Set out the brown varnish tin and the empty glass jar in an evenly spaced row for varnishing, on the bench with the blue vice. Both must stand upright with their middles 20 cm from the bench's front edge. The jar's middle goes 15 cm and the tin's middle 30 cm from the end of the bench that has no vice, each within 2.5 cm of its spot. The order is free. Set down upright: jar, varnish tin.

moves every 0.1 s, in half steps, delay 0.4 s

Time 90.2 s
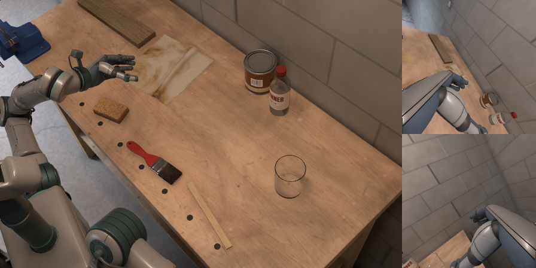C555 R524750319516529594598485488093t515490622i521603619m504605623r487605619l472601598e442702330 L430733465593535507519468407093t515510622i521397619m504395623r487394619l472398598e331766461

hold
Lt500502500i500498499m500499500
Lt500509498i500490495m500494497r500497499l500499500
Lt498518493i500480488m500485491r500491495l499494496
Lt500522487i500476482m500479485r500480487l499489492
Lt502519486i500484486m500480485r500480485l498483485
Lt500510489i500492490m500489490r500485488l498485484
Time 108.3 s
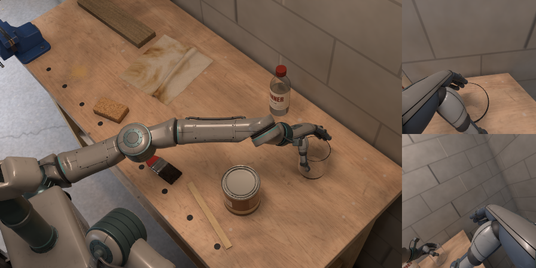C555 R524750319516529594598485488093t515490622i521603619m504605623r487605619l472601598e442702330 L557791422544583467440500420093t515513620i521393617m504392622r487391617l472396597e433757419

Lt499497501i500505502m500512502r500505502
Lt499501500i501510503m499513502r499512504
Lt499500501i502507503m499513502r498513504
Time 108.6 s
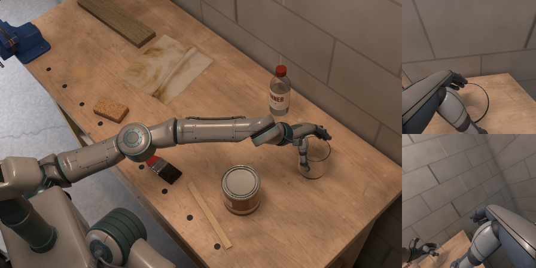C555 R524750319516529594598485488093t515490622i521603619m504605623r487605619l472601598e442702330 L557791422544583467440500420093t515513620i521393617m504392622r487391617l472396597e433756419

Lt500495501i501507502m499513500r499513503
Lt501489502i500507502m500513500r500513502
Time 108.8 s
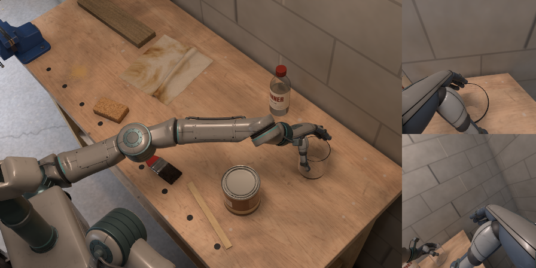C555 R524750319516529594598485488093t515490622i521603619m504605623r487605619l472601598e442702330 L557791422544583467440500420093t515513620i521393617m504392622r487391617l472396597e433756419

Lt502485504i500509502m500512500r501513501
Lt502481504i500508501m501512499r501513501
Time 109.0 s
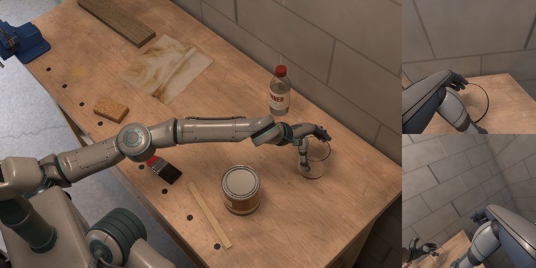C555 R524750319516529594598485488093t515490622i521603619m504605623r487605619l472601598e441702330 L557791422544583467440500420093t515512621i521398619m504401623r487396619l472396597e433756419

Li500509502m501512499r501513500
Lt500481504r500513500
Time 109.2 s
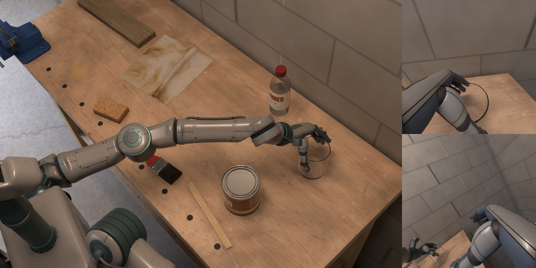C555 R524750319516529594598485488093t515490622i521603619m504605623r487605619l472601598e442702330 L557791422544583467440500420093t514513621i523402620m503407624r486405622l471396597e433756419

Lt498481504
Li499511502m500510499r501510500
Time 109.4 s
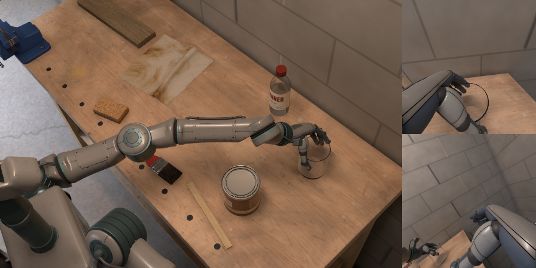C555 R524750319516529594598485488093t515490622i521603619m504605623r487605619l472601598e442702330 L557791422544583467440500420085t515508622i522406621m503411624r486412623l471396597e433756419

Lt497478504m500509499r501509500
L502500501
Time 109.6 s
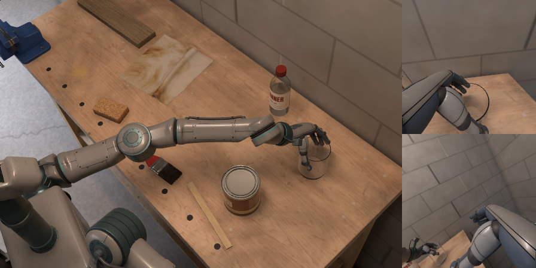C555 R524750319516529594598485488093t515490622i521603619m504605623r487605619l472601598e442702330 L557791422544583467440500420084t517508622i523406622m503412624r486414623l471396597e433756419

L502492501
L501480498
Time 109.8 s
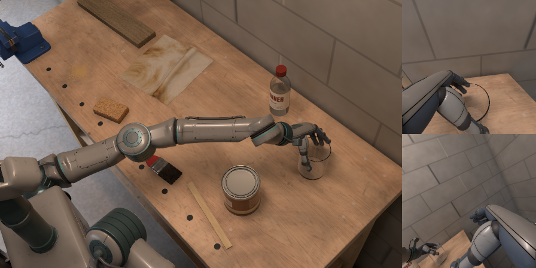C555 R524750319516529594598485488093t515490622i521603619m504605623r487605619l472601598e442702330 L557790422544583467440500420087t517511622i523405622m504413624r486416623l471396597e433756419

L496462494
L492452489
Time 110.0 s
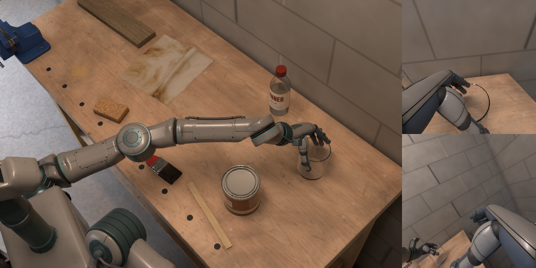C555 R524750319516529594598485488093t515490622i521603619m504605623r487605619l472601598e442702330 L556790422544583467440500420088t517512622i522405622m503413624r486416623l471396597e433756419

L490456488
L490468488
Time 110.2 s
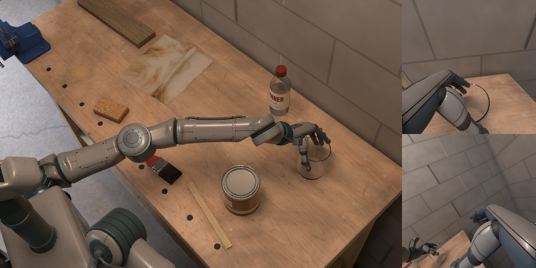C555 R524750319516529594598485488093t515490622i521603619m504605623r487605619l472601598e442702330 L557790422544583467440500420087t516511622i522405622m503413624r486415623l471396597e433756419

L495484493
hold
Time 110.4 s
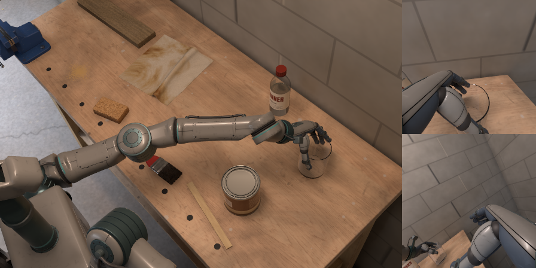C555 R524750319516530594598485488093t515490622i521603619m504605623r487605619l472601598e442702330 L557787422544583466440500420087t516511622i522405622m503413624r486415623l471396597e433755418

hold
L491490487500502500500
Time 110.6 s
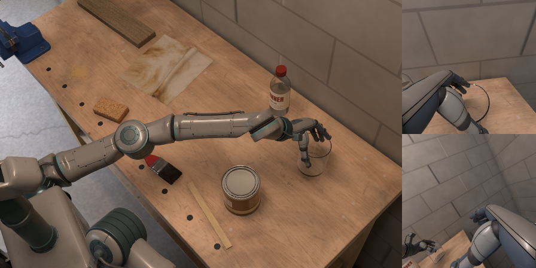C555 R524750319516529594598485488093t515490622i521603619m504605623r487605619l472601598e441702330 L555781420544583467440500420087t516511622i522405622m503413624r486415623l471396597e432752419

L482482469500506500500
L467478448500510500500
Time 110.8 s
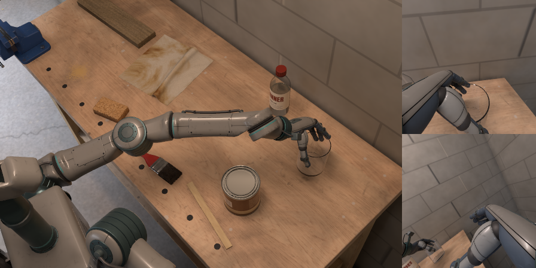C555 R524750319516529594598485488093t515490622i521603619m504605623r487605619l472601598e442702330 L555780419544583467440500420087t516511622i522405622m503413624r486415623l471396597e431750420

L455482429498516499500
L445488416498522499500
